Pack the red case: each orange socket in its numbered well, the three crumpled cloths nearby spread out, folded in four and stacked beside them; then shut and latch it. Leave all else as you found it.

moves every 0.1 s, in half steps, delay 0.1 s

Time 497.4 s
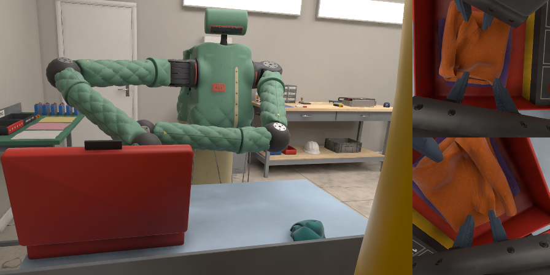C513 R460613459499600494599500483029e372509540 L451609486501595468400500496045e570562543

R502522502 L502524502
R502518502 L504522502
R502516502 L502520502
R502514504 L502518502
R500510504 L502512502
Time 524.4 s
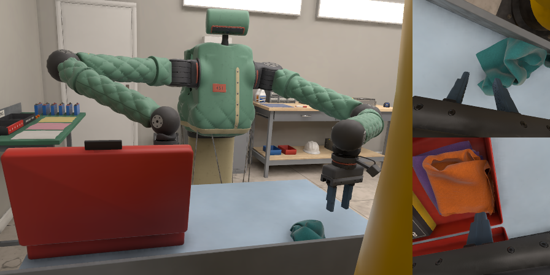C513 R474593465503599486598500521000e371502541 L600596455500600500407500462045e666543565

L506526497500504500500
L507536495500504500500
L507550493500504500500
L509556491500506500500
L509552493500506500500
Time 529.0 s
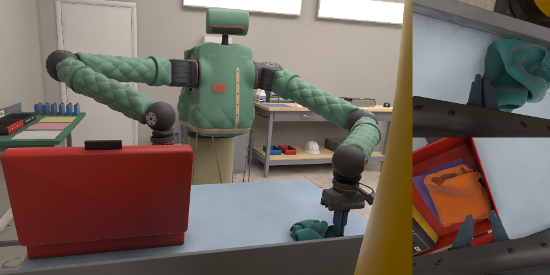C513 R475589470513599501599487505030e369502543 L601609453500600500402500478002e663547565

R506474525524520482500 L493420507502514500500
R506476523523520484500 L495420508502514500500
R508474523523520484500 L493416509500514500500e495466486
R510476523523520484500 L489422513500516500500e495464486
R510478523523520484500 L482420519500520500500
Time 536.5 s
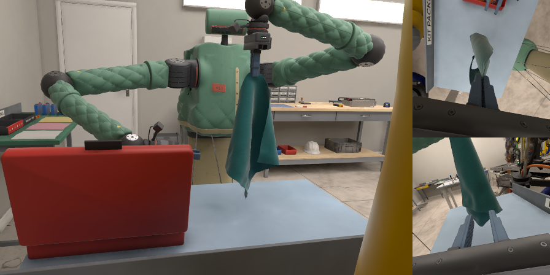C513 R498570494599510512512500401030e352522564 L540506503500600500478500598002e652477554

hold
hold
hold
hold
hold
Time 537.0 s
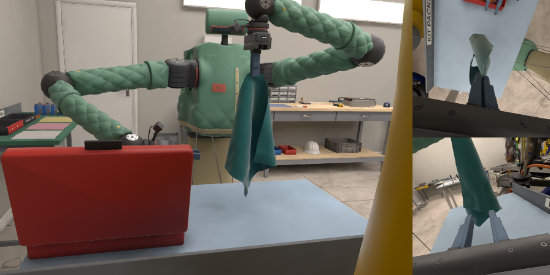C513 R498570494599510512512500401030e352522564 L540505503500600500478500598002e652477554

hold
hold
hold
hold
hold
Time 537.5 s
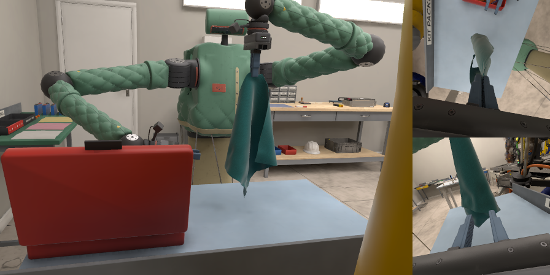C513 R498570494599510512512500401030e352522564 L540505503500600500478500598002e652477554

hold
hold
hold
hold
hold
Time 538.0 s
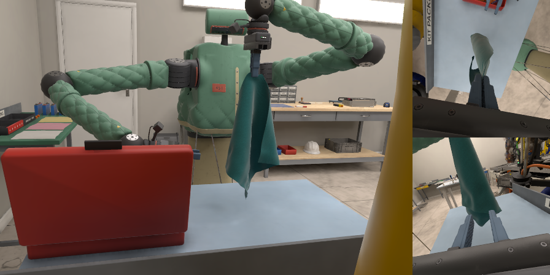C513 R498570494599510512512500401030e352522564 L540505503500600500478500598002e652477554

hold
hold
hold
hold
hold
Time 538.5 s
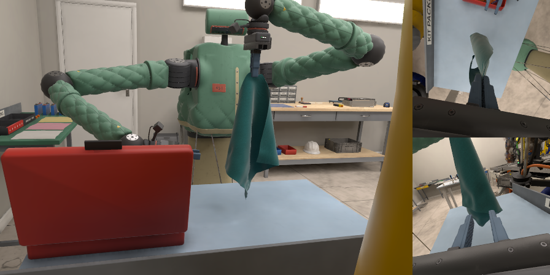C513 R498570494599510512512500401030e352522564 L540506503500600500478500598002e652477554

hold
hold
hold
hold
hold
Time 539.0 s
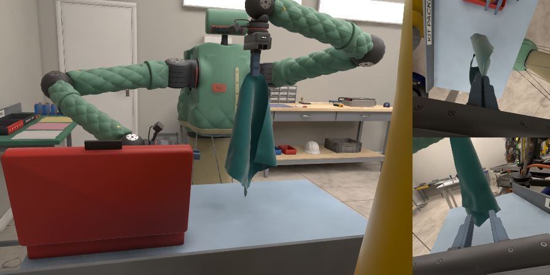C513 R498570494599510512512500401030e352522564 L540506503500600500478500598002e652477554

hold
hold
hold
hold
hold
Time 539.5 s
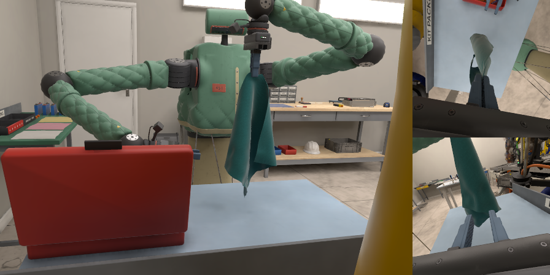C513 R498570494599510512512500401030e352522564 L540505503500600500478500598002e652477554

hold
L502496504500498500500
L501496506500492500500
L501496506500484500500
L501496508500478500500
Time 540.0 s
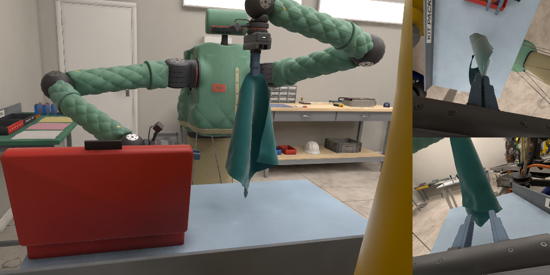C513 R498570494599510512512500401030e352522564 L540505503500600500472500596002e652477554

L501496508500474500500
L501496508500470500500
L501494508500470500500
L499494510500470500500e492492497
L499494510500468500500e494490499
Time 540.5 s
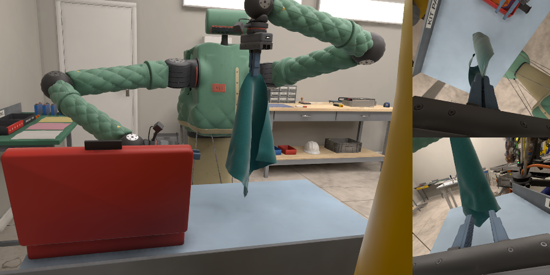C513 R498570494599510512512500401030e352522564 L539505505500600500447500585002e653474555

L501494510500468500500e494494497
L501496508500470500500e496498498
L501496508500470500500
L501496510500468500500
L501494510498468500500
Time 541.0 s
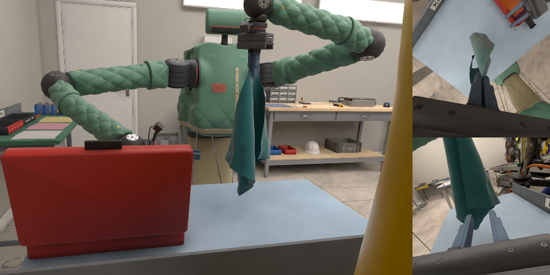C513 R498570494599510512512500401030e352522564 L539505506500600501425500566002e653471556

L501496510500468500500
L501496508500470500500
L501496508500468500500
L501496508500468500500
L501496508500470502500e494492499
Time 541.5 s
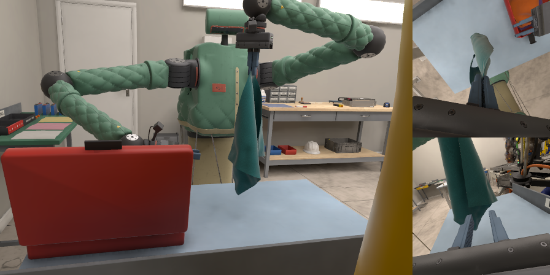C513 R498570494599510512512500401030e352522564 L539504508501600501409500541002e653469558

L501496508500468502500
L501494510500468500500
L499496510500470500500
L499498508500470500500
L501498508500470500500
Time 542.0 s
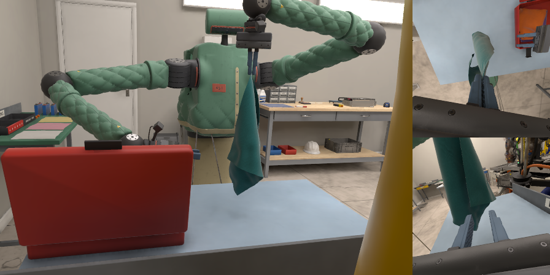C513 R498570494599510512512500401030e352522564 L539504509500600501401500512002e654465559

L501496508500468500500
L501496508498468500500
L501496508498470500500
L499496508500470500500e494490499
L499496508500468500500
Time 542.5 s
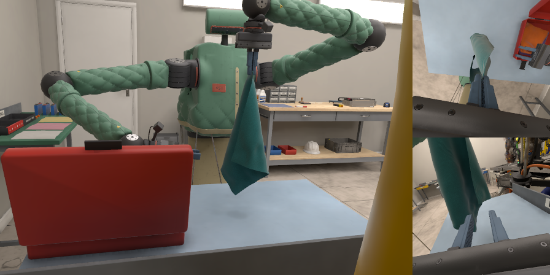C513 R498570494599510512512500401030e352522564 L538504511500600500402500483002e654462561

L501496508500468500500
L501496508500468500500
L501498508500468500500
L501498508500468500500
L501496508500470500500
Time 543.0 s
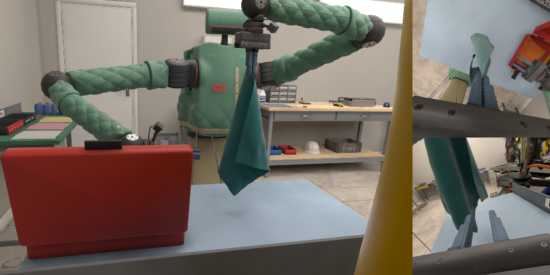C513 R498570494599510512512500401030e352522564 L538504512501600500412501452002e654459562

L501496508500472500500
L499496508500476500500
L501496506500482502500
L501496506498488500500e492496497
L502498504500494500500
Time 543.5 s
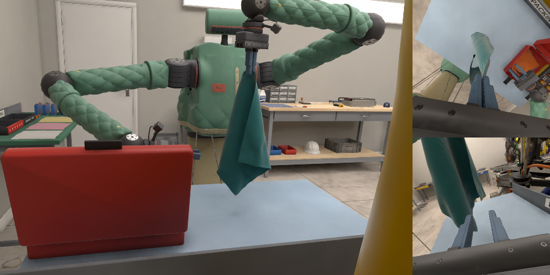C513 R498570494599510512512500401030e352522564 L538504513501600500422500437002e654456563

L502498504500498500500
hold
hold
hold
L502496504
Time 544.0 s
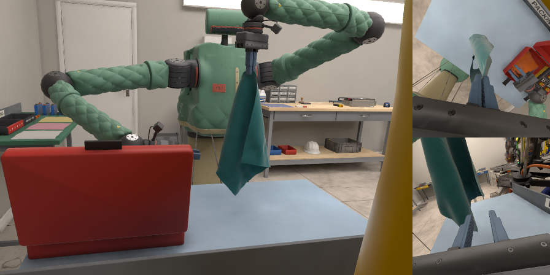C513 R498570494599510512512500401030e352522564 L538504513500600500422500437002e654456563

hold
hold
hold
hold
hold
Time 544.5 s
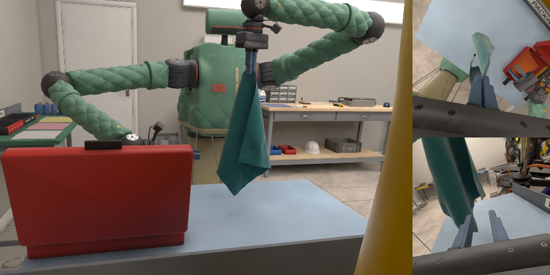C513 R498570494599510512512500401030e352522564 L538504513500600500422500437002e654456563

hold
hold
hold
hold
hold
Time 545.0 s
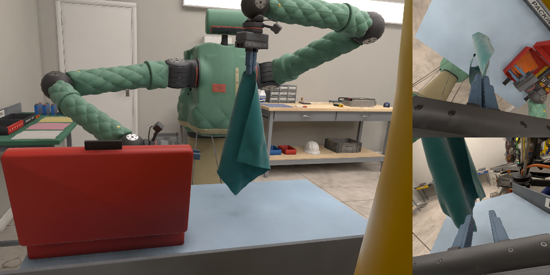C513 R498570494599510512512500401030e352522564 L538504513500600500422500437002e654456563

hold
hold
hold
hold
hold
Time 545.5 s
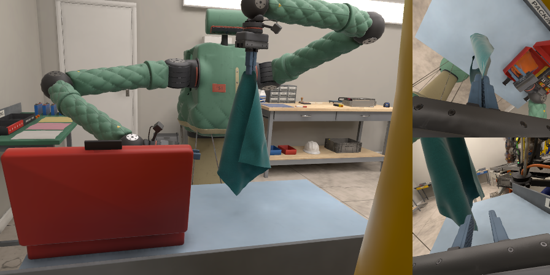C513 R498570494599510512512500401030e352522564 L538504513500600500422500437002e654456563

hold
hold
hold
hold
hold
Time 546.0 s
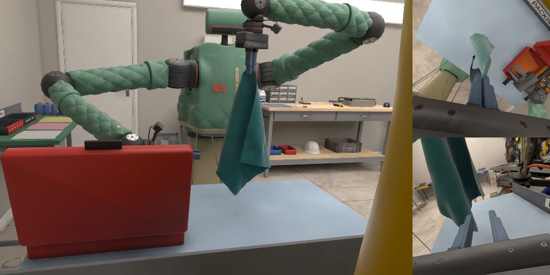C513 R498570494599510512512500401030e352522564 L538504513500600500422500437002e654456563

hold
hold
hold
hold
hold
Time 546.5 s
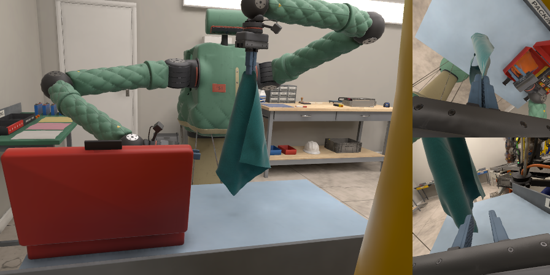C513 R498570494599510512512500401030e352522564 L538504513500600500422500437002e654456563

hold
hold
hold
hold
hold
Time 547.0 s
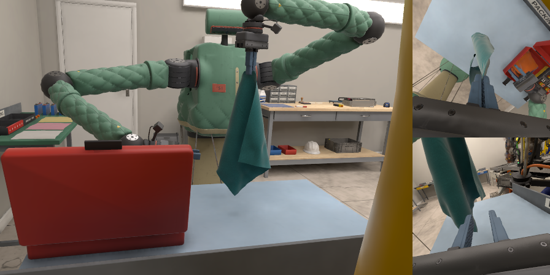C513 R498570494599510512512500401030e352522564 L538504513500600500422500437002e654456563

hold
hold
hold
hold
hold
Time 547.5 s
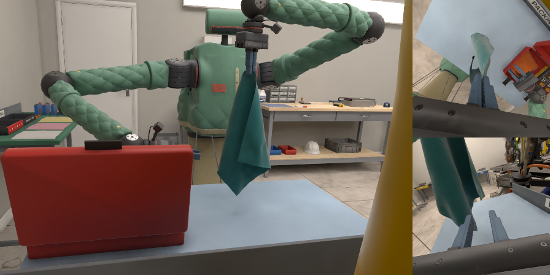C513 R498570494599510512512500401030e352522564 L538504513500600500422500437002e654456563

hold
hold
R510498505500502500500
R520498506498504500500
R533498509496506500500
R545500512496506500500
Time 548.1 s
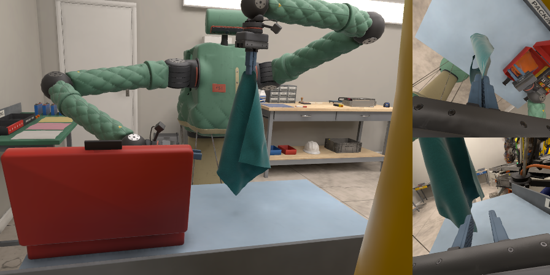C513 R502570494599510509509499400030e353523563 L538504513500600500422500437002e654456563

R555502517494508499500
R561502517492510499500
R557502515494508499500
R549500512496508500500
R535500511496506500500
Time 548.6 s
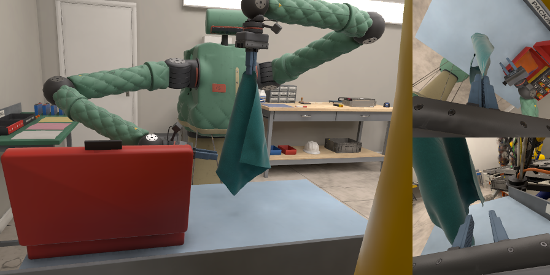C513 R516571497599510502503494400030e358528558 L538504513500600500422500437002e654456563

R521498510496504500500
R512498505
hold
hold
hold
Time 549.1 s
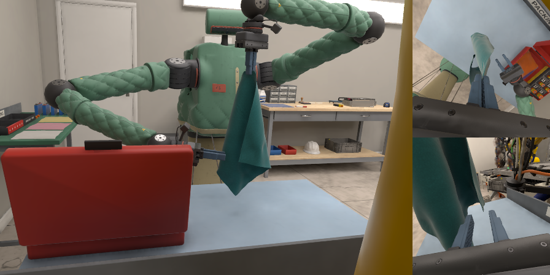C513 R520572498600510499500492400030e359530557 L538504513500600500422500437002e654456563

hold
hold
hold
hold
R506496503
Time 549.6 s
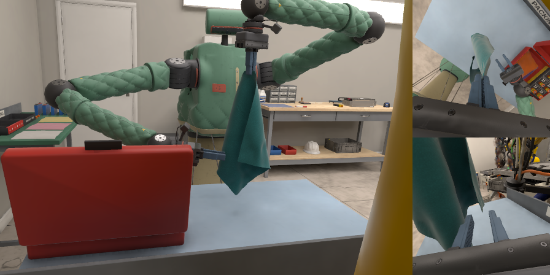C513 R520572498600510499500492400030e359530557 L538504513500600500422500437002e654456563

R512498503
R522498502
R530500503
R538500503
R544502504
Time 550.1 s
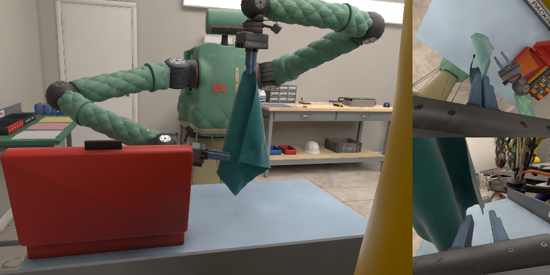C513 R526572498600510500500492400030e362532553 L538504513500600500422500437002e654456563

R544502502e533510465
R542500502
R538500503
R534500503
R524498502
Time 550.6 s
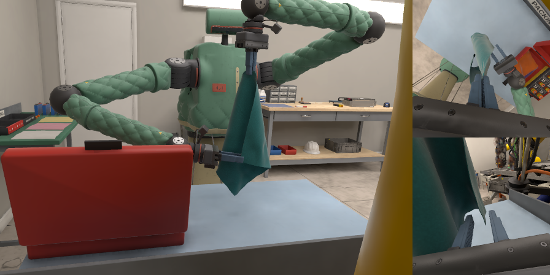C513 R536573498600510499500492400030e369535547 L538504513500600500422500437002e654456563

R516498503
hold
hold
hold
hold
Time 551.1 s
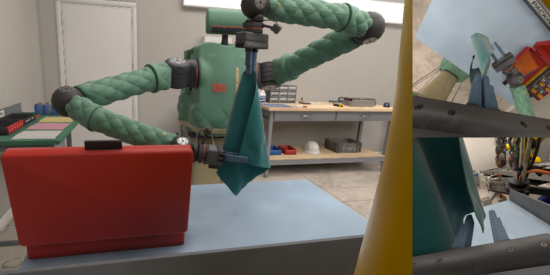C513 R538573498600510499500492400030e371535545 L538504513500600500422500437002e654456563

hold
R502498502500500500470
hold
hold
hold
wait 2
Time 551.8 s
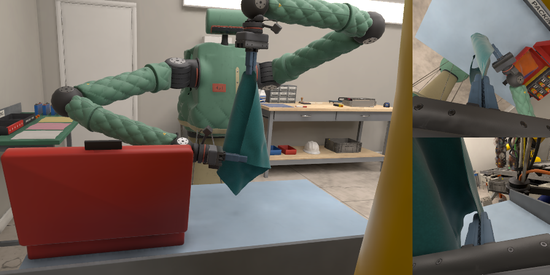C513 R538573498600510499500492400002e371535545 L538504513500600500422500437002e654456563

hold
hold
hold
hold
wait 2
R500494502500500502500 L502498502500504500500
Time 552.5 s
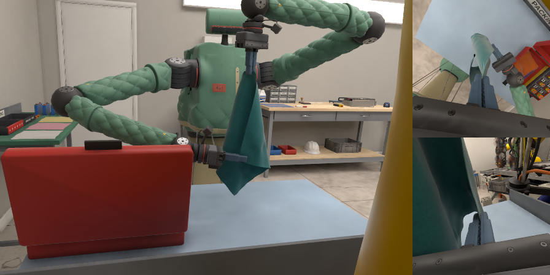C513 R538573498600510499500492400002e371535545 L538504513500600500422500437002e654456563

R494492499500500504500 L504498502500510500500
R488490495499498506500 L508498501500516500500
R485486493499498508500 L510498499500524500500
R479484490499500512500 L512498497500530500500
R477484490499500514500 L512498497500532502500
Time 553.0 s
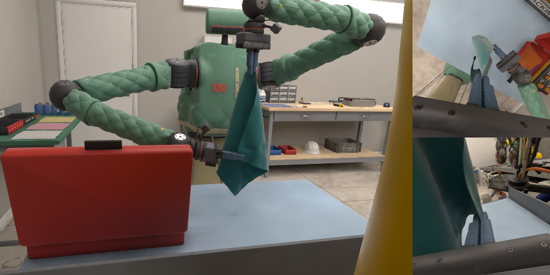C513 R534571496599516500501492400002e369526545 L539504512501600501412501453002e655459563

R477484490499498512500 L512496499498534502500
R477482490497498512500 L514498499498534500500
R475482490497498512500 L512498499500534500500e501518492
R475482490499498514500 L512498497500534500500e499518492
R477482490501498514500 L512498497500534500500e501522492
